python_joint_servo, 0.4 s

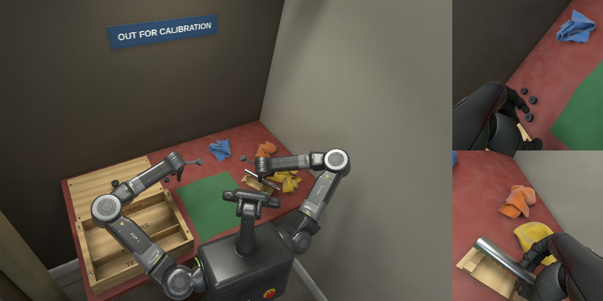R joints -25 132 32 125 78 -78 118, 452 -325 922, 0 0 -100, 61 -80 0, 16, tips 15 30 124, 23 62 125, 7 61 125, -10 43 56, -22 42 51. L joints 123 33 -99 101 80 -69 58, 551 74 993, 0 0 -100, -97 25 0, 27, tips 15 -18 124, 15 -76 125, 6 -44 74, -10 -40 66, -22 -39 60. Torso joints 193. Base. Camera -317 306 2026, 64 -34 -69, -39 -91 9
right.servo_j([-0.444, 2.306, 0.558, 2.183, 1.361, -1.364, 2.062])
right.gripper.move(0.016)
right.move_thumb(0.015, 0.030, 0.124)
right.move_index(0.023, 0.062, 0.125)
right.move_middle(0.007, 0.061, 0.125)
right.move_ring(-0.010, 0.043, 0.056)
right.move_little(-0.022, 0.042, 0.051)
left.servo_j([2.145, 0.579, -1.732, 1.769, 1.395, -1.196, 1.007])
left.gripper.move(0.027)
left.move_thumb(0.015, -0.018, 0.124)
left.move_index(0.015, -0.076, 0.125)
left.move_middle(0.006, -0.044, 0.074)
left.move_ring(-0.010, -0.040, 0.066)
left.move_little(-0.022, -0.039, 0.060)
torso.move(0.193)
base.move(0.000, 0.000, 0.000)

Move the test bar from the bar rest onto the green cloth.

right.servo_j([-0.494, 2.307, 0.565, 2.174, 1.335, -1.358, 2.076])
right.gripper.move(0.001)
right.move_thumb(0.017, 0.052, 0.116)
right.move_index(0.022, 0.050, 0.121)
right.move_middle(0.005, 0.051, 0.120)
right.move_ring(-0.010, 0.044, 0.056)
left.servo_j([2.116, 0.580, -1.746, 1.771, 1.373, -1.177, 1.015])
left.move_index(0.015, -0.075, 0.125)
left.move_middle(0.006, -0.044, 0.073)
left.move_little(-0.021, -0.039, 0.060)
torso.move(0.202)
